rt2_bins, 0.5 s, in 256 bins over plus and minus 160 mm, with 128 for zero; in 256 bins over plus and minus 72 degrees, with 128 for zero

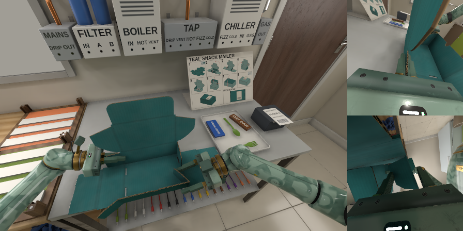R 367 -97 827, 0 95 -31, -100 -1 -1, 62. L 503 103 836, -1 -97 -22, -100 0 2, 3. Base. Head -14 42. Camera 175 -20 1314, 72 -18 -67, -24 -97 0

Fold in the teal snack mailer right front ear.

0 125 134 128 128 128 128 111 128 128 128 128 128 128 255 128 128 128 128 128
